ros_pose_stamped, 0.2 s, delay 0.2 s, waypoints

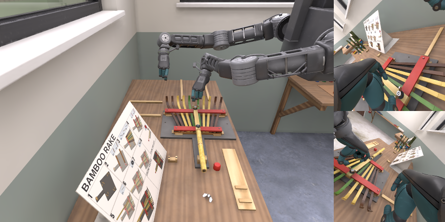R 665 -153 180, 0 0 -100, 0 100 0, 25, tips 16 19 106, 16 75 108, 6 43 74, -10 40 66. L 491 -51 101, 0 0 -100, -45 -89 0, 29, tips 16 -16 108, 16 -75 108, 7 -44 74, -10 -40 66. Base. Camera 621 937 650, 3 -84 -54, -100 -4 0
right_pose: {position: {x: 0.6655, y: -0.1525, z: 0.1802}, orientation: {x: -0.001, y: -1.000, z: 0.001, w: 0.002}}
right_gripper: {position: 0.0246}
right_thumb: {thumb_x: 0.0159, thumb_y: 0.0193, thumb_z: 0.1065}
right_index: {index_x: 0.0163, index_y: 0.0747, index_z: 0.1080}
right_middle: {middle_x: 0.0064, middle_y: 0.0432, middle_z: 0.0745}
right_ring: {ring_x: -0.0102, ring_y: 0.0401, ring_z: 0.0660}
left_pose: {position: {x: 0.4909, y: -0.0505, z: 0.1014}, orientation: {x: -0.972, y: 0.234, z: -0.001, w: 0.000}}
left_gripper: {position: 0.0288}
left_thumb: {thumb_x: 0.0162, thumb_y: -0.0157, thumb_z: 0.1080}
left_index: {index_x: 0.0162, index_y: -0.0753, index_z: 0.1080}
left_middle: {middle_x: 0.0065, middle_y: -0.0438, middle_z: 0.0744}
left_ring: {ring_x: -0.0101, ring_y: -0.0404, ring_z: 0.0659}
base: {forward: 0.0000, left: 0.0000, turn_left: 0.000}

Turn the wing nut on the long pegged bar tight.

right_pose: {position: {x: 0.6644, y: -0.1527, z: 0.1795}, orientation: {x: -0.001, y: -1.000, z: 0.001, w: 0.002}}
right_gripper: {position: 0.0240}
right_thumb: {thumb_x: 0.0160, thumb_y: 0.0200, thumb_z: 0.1065}
right_middle: {middle_x: 0.0064, middle_y: 0.0432, middle_z: 0.0746}
right_ring: {ring_x: -0.0102, ring_y: 0.0401, ring_z: 0.0661}
left_pose: {position: {x: 0.4909, y: -0.0505, z: 0.0654}, orientation: {x: -0.972, y: 0.235, z: 0.004, w: 0.001}}
left_gripper: {position: 0.0093}
left_thumb: {thumb_x: 0.0174, thumb_y: -0.0301, thumb_z: 0.1062}
left_index: {index_x: 0.0171, index_y: -0.0647, index_z: 0.1076}
left_middle: {middle_x: 0.0065, middle_y: -0.0438, middle_z: 0.0745}
left_ring: {ring_x: -0.0100, ring_y: -0.0402, ring_z: 0.0655}
